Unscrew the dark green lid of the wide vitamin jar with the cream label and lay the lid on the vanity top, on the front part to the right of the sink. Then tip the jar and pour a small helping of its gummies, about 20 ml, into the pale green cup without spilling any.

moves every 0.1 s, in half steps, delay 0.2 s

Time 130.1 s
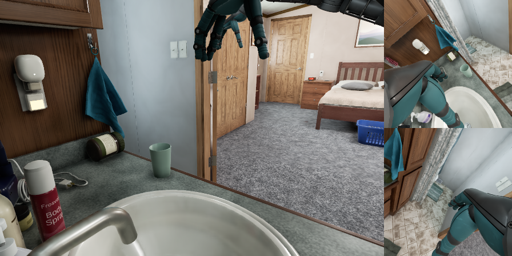C517 R536483507500600500421500561096t515488623i521606624m504606625r487607622e644437513 L517492361499600499579500439096t515512623i521394624m504394625r487393622e584506302

hold
B502500502
B506500509
B512500519
B519500528
B526500537
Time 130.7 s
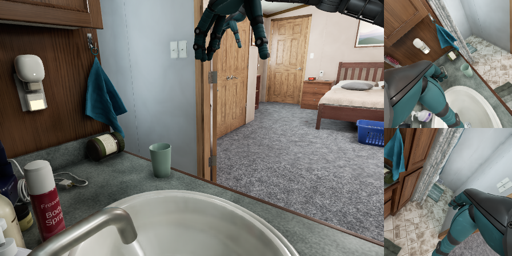C517 R533483506500600500420500560096t515488623i521606624m504606625r487607622e643437513 L517493360499600499580500440096t515512623i521394624m504394625r487393622e584506302

B532499546
B537497554
B543495561
B549493568
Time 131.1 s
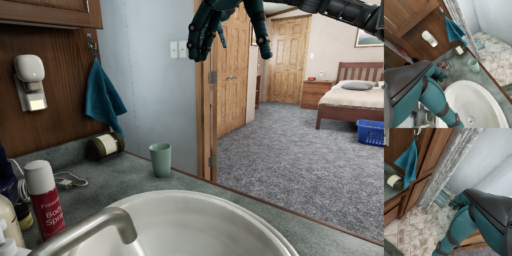C517 R514483496500600500414500550096t515488623i521606624m504606625r487607622e624437516 L514492350499600499586500449096t515512623i521394624m504394625r487393622e587506300

B553490573
B556486578
B559482581
B560478584
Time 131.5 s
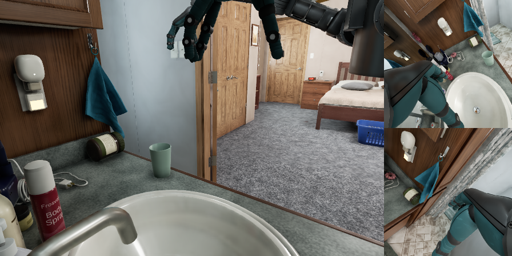C517 R484483479500600500405500532096t515488623i521606624m504606625r487607622e590437519 L513492335499600499595500467096t515512623i521394624m504394625r487393622e595506300

B560474585
B558470585
B556466585
B552464583
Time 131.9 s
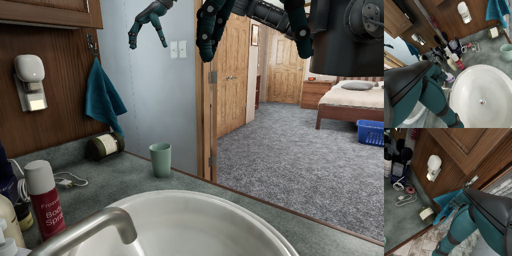C517 R455483455500600500400500508096t515488623i521606624m504606625r487607622e548437520 L518492323500600499600500491096t515512623i521394624m504394625r487393622e606506308

B548463580
B543463576
B537464571
B531465565
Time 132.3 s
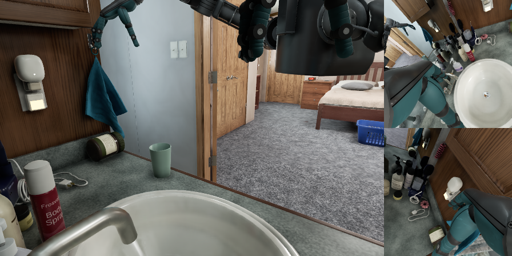C517 R436483432500600500401500484096t515488623i521606624m504606625r487607622e511437516 L529492318500600499599500515096t515512623i521394624m504394625r487393622e617506324

B526468558
B521472551
B516476542
B512481533
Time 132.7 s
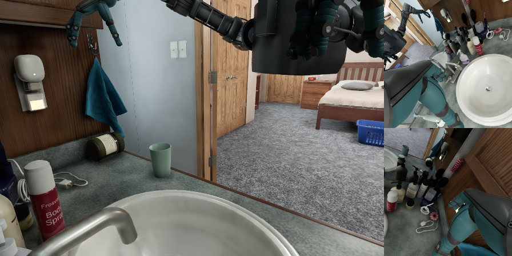C517 R429483414500600500406500467096t515488623i521606624m504606625r487607622e486437509 L541493319500600499594500533096t515512623i521394624m504394625r487393622e627506341

B509486524
B505491515
B502496507
hold
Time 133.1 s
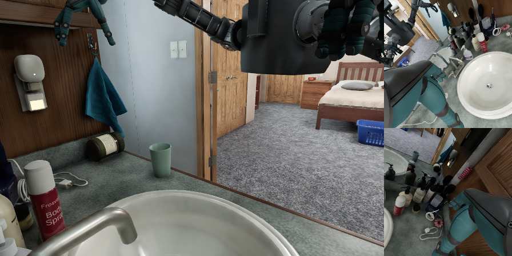C517 R428483406500600500409500458096t515488623i521606624m504606625r487607622e474437505 L548492321500600499591500541096t515512623i521394624m504394625r487393622e632506352

hold
hold
hold
R505506512498504499500 L492506506
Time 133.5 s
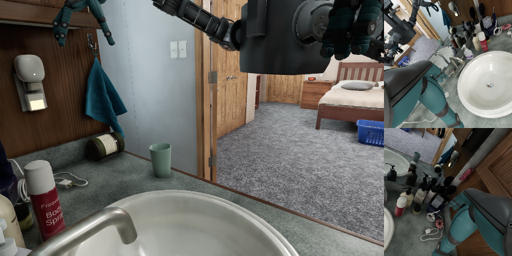C517 R428483405500600500409500458096t515488623i521606624m504606625r487607622e473437504 L549492321500600499591500542096t515512623i521394624m504394625r487393622e633506353

R510514526498510499500 L484514512499502502500
R518528550496518501500 L470528522499506504500
R526540569492524499500 L455540530499508504500
R532550584490530499500 L439552541499508504500
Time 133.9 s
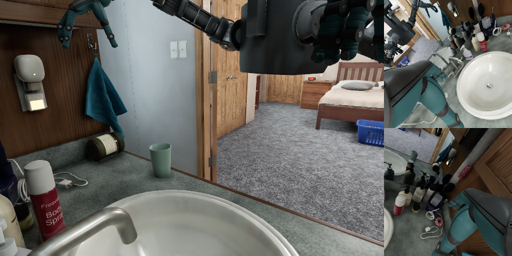C517 R430485408500600499408500462096t515488623i521606624m504606625r487607622e472437507 L547494323500600499591501541096t515512623i521394624m504394625r487393622e633506353

R534554591490532499500 L430560549498510506500
R537554594490534499500 L427564552499512508500
R537554594490534499500 L424564554499512508500e497494495
R537556594490534499500 L424558560498514508500e494482487
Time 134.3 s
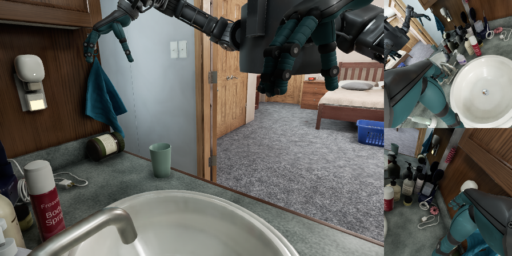C517 R436495425499600491402497482096t515488623i521606624m504606625r487607622e470435522 L534506331496600498594504534096t515512623i521394624m504394625r487393622e632508354

R537554594490534499500 L427550565498514508500e487476481
R537554594490534499500 L426540573499516510500e481472475
R536554591490534499500 L428532576499516510500e470460468
R533550582492530499500 L435526572497516510500e469452465
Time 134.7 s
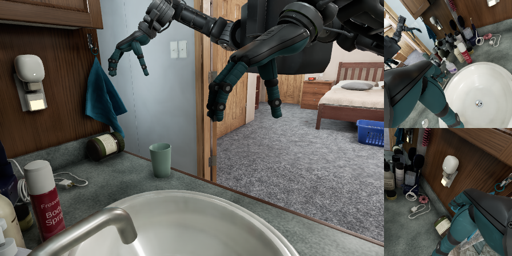C517 R444506445496599484400498507096t515488623i521606624m504606625r487607622e469436538 L518517344491600498596509525096t515512623i521394624m504394625r487393622e631505352

R529542572492526499500 L443520566497514510500e467444466
R526538565494524498500 L449518561499512508500e463460471
R524534558494522498500 L452518558499512508500e455520490
R521534553494520498500 L450518558499512508500e443570507
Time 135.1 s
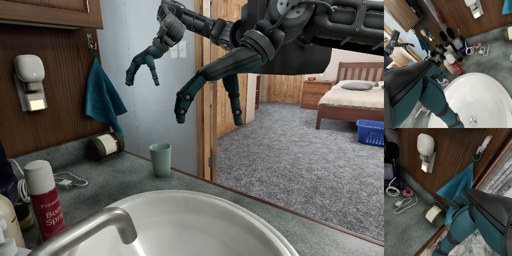C517 R451516461493597478404499528096t515488623i521606624m504606625r487607622e470440549 L504523358485599497598515514096t515512623i521394624m504394625r487393622e624495345

R520530550496518501500 L448520565500514506500e436586515
R516524541496514501500 L441522574498516508500
R512516527496516499500 L432526581497518510500
R506508514496530492500 L428528588497518510500
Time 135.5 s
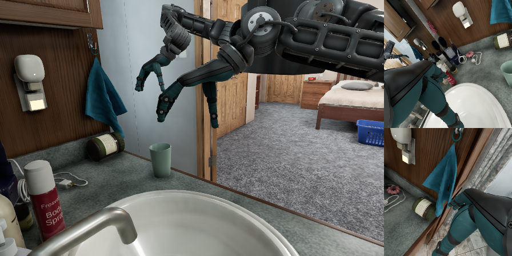C517 R455522472490596475409501541096t515488623i521606624m504606625r487607622e471444557 L494527370480598498598520506096t515512623i521394624m504394625r487393622e613504344

R501502504495546488500 L428526586497518510500
R499500497493564483500 L429526584496518511500
R501500498490578478500e485500455 L431528585498518512500
R501498498489590475500 L431528585499518510500
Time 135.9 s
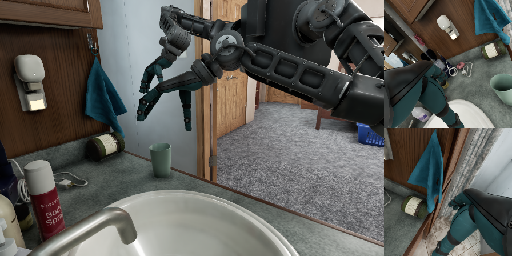C517 R456524475489596475422508562096t515488623i521606624m504606625r487607622e470445556 L478533387473596499596527493096t515512623i521394624m504394625r487393622e595520351

R501498498489594475500 L429526584499520510500
R501500498489596475500 L429528584497518510500
R500500500489598475500 L431528585496518511500
R500498500490598474500e496516501 L431526585498518512500
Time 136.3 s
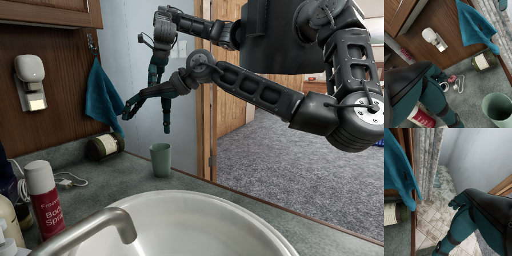C517 R456524475489596474478523595096t515488623i521606624m504606625r487607622e467447548 L463539405466594502592533480096t515512623i521394624m504394625r487393622e580529360

R500500500488596473500 L431526585499518510500
R500500500487596475500 L432528583499518510500
R502500501490598474500 L431528585497518510500
R500500500490598474500e508520540 L430530581497518510500
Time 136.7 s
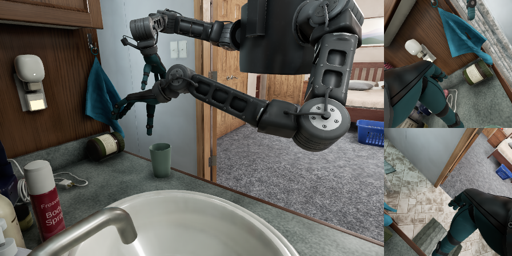C517 R456524475489596474549527583096t515488623i521606624m504606625r487607622e465451548 L448544422460592505586539468096t515512623i521394624m504394625r487393622e566533371

R498500499489598475500 L429532578499516510500
R498500499489596475500 L431540572499514510500e437480545
R502500501487596475500 L435542567498512508500
R500500500487598475500 L441540553498510506500
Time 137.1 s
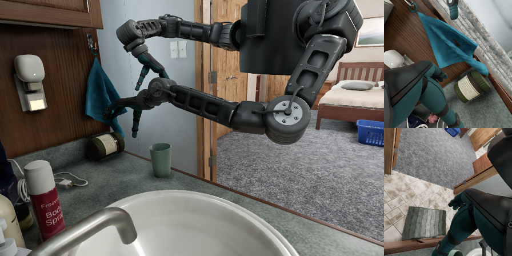C517 R456524475489596475594518528096t515488623i521606624m504606625r487607622e467456556 L432551439455589509579544457096t515512623i521394624m504394625r487393622e553533381

R502500501489594475500 L453536542501508504500
R502500501490582478500 L468526528
R502500501491568482500 L481514515499502502500
R500500500492550485500 L492506506
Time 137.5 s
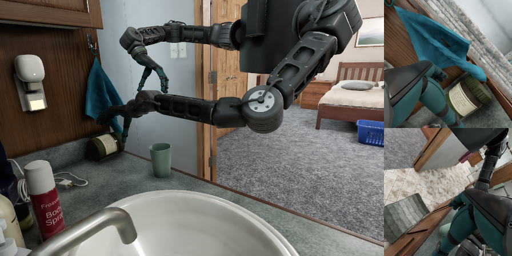C517 R456524475489596475592500460096t515488623i521606624m504606625r487607622e472461570 L421559450453587511574546451096t515512623i521394624m504394625r487393622e541528390

R500500500495534490500
R500502500497516495500
hold
R500500500500500500500
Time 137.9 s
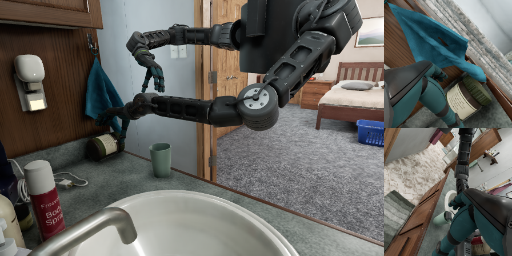C517 R456524475490596475573490433096t515488623i521606624m504606625r487607622e478464579 L419560451452587511573547451096t515512623i521394624m504394625r487393622e539527393

hold
hold
L494506505t500499500r500505500
L485512508t500490503i500506502m500503501
L475522513t500496501i500504501m500505500
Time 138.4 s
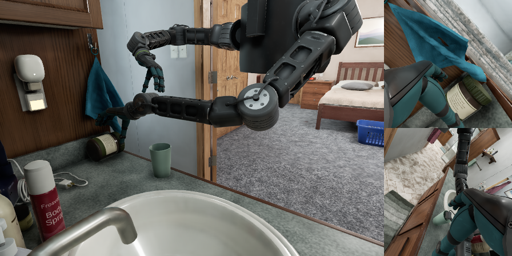C517 R456524475490596475573490432096t515488623i521606624m504606625r487607622e478464579 L419560451452587511573547451096t515512623i521394624m504394625r487393622e539527393

L465532516t500486503i500506502m500504500
L464536520t500502500i500499500e462470534
Re500494500 L469536519t500494501i499500500e461462530
L475532511t500506499i500497499e467464523
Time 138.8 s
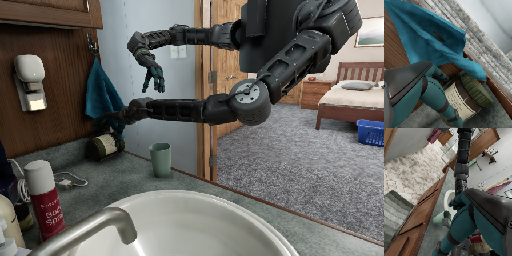C517 R456524475490596475573490432096t515488623i521606624m504606625r487607622e478464579 L413566454452587512574547451087t515502626i521402627m504398625r488398622e535524398

L483528507t500498501i500499500m500502500e474468521
L490520505t500492501i500503500m500504500e481476515
L494512505t500494501i500502500m500502500r500504500e488482511
L495514503498500499500t501506498i501498499m500498500r500499500
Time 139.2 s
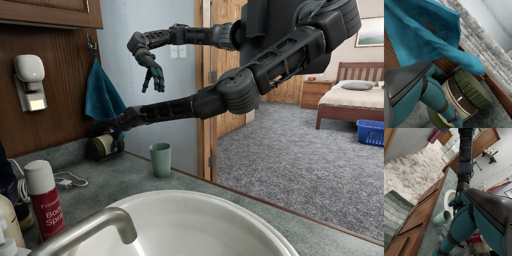C517 R456524475490596475573490432096t515488623i521606624m504606625r487607622e478463579 L409572457452587512573547451089t515504625i520401626m504399625r488398622e528517403

Lt501508498r500499500
Lt501507498i501498500r500498500
Lt500502500
hold
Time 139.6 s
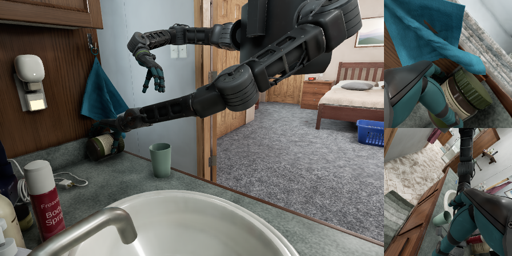C517 R456524474490596475573490432096t515488623i521606624m504606625r487607622e478463579 L408572457450586513572549451094t515508624i521400625m504399625r487398622e527515403

Lt500498501i501497499
hold
hold
hold
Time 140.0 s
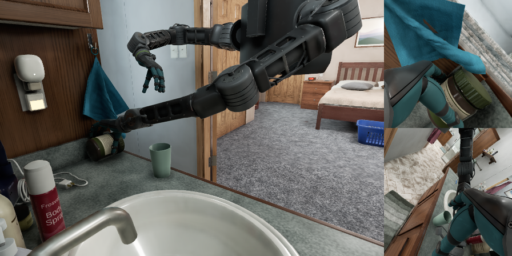C517 R456524474490596475573490432096t515488623i521606624m504606625r487607622e478463579 L408572456450586513572550451094t515509624i521400626m504398625r487398622e527515403

Li501496498
hold
Li501495498
Li501494498
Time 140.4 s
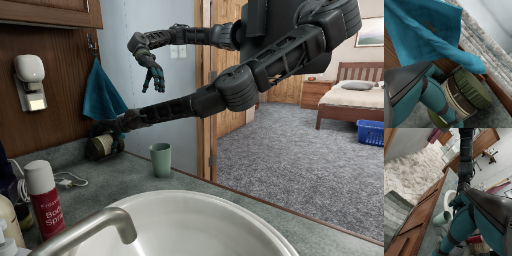C517 R456524474490596475573490432096t515488623i521606624m504606625r487607622e478463579 L408572456450586513572550451093t515508624i521400626m504398625r487398622e527515403

Li501494497
Lt500494500i501500498m500507500r500507500
Lt500489500i500507499m500511500r500511500
Li500509499m500505500r500505500
L499510504t500502500i500508501m500504500r500504500
Lt500496501i500506502m500501500r500505500
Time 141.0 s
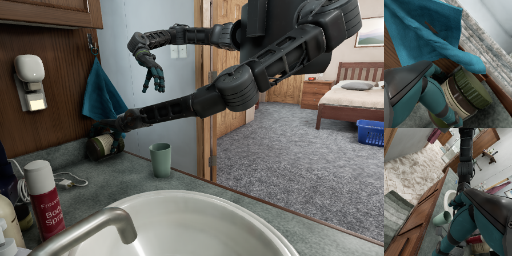C517 R456524474490596475573490432096t515488623i521606624m504606625r487607622e478463579 L408572457450585513572550451086t515503625i521400625m504405625r488405622e527515403

Lt501487502i500510503m500503500r500505500
Lt501472501i500517502m500506500
Lt502459497i500526501m500510499
Lt503455495i500530501m500511499
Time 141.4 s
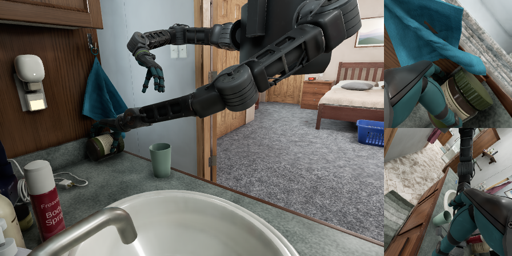C517 R456524475490596475573490432096t515488623i521606624m504606625r487607622e478463579 L408572457450586513572549451085t514504624i520401625m504408625r488411622e527515403

hold
Lt503458496i500528501m500510499r500506500
L500512500t503461496i500527501m500509499r500505500
L502512494495500494500t503462497r500505500
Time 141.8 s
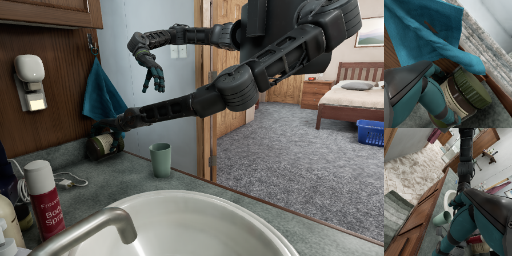C517 R456524474490596475573490432096t515488623i521606624m504606625r487607622e478463579 L408572456451586513572549451080t514500625i520400625m504409626r488410622e527515403

L507512485t503463497i500526501r500505500
L511506478495500494500t502466497i500517500e504496474
L518506470496498492500t501469498i500516500e506498466
L518506470496498492500t501471498i500515500m500510499e508500469
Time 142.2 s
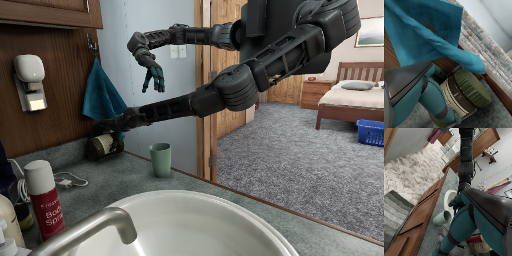C517 R456524475490596475573490432096t515488623i521606624m504606625r487607622e478463579 L409572456452587512573547450076t515498625i520407626m504408625r487410622e527515402

L514504477495500494500t500473499i500514501r501505500
L511506485497500495500t500475499m500509499
Lt500476499i500513501
Lt500477500r500505500
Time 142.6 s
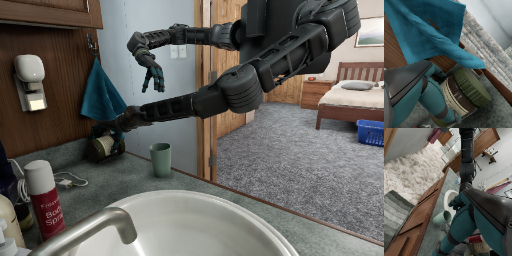C517 R456524475490596475573490432096t515488623i521606624m504606625r487607622e478463579 L411572451454588510574544449076t515498625i520406625m504407625r487410621e528515396

hold
hold
Lt499475499i500514501
L503506497t500472499i500516501m500510500
